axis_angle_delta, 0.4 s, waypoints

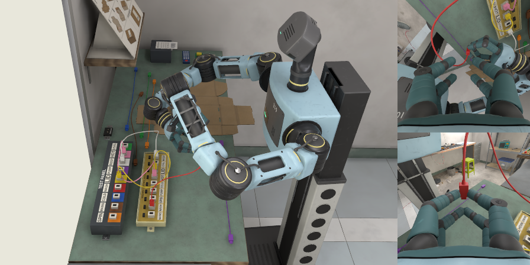R 374 -19 172, -65 70 -29, 74 67 -6, 8, tips 19 -12 130, 19 13 131, -19 5 128, -19 -5 128. L 389 33 304, -29 -27 -92, 75 -66 -5, 28, tips 18 22 131, 19 -22 131, -19 -22 131, -19 22 131. Base. Camera 523 1091 1173, -11 -76 -64, -99 11 4

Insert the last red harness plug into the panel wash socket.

right position: 0.0 1.1 0.5; rotation: 0.98 0.17 0.12 6.2; gripper: 0.0; thumb: 0.0 1.1 -0.4; index: 0.0 -2.1 -1.0; middle: 0.0 -1.1 -0.6; ring: 0.0 1.1 -0.6
left position: -0.4 -1.6 -0.1; rotation: -0.46 -0.08 -0.88 6.9; gripper: 2.8; thumb: 0.0 0.0 0.0; index: 0.0 0.0 0.0; middle: 0.0 0.0 0.0; ring: 0.0 0.0 0.0
base: 0.0 0.0 0.0
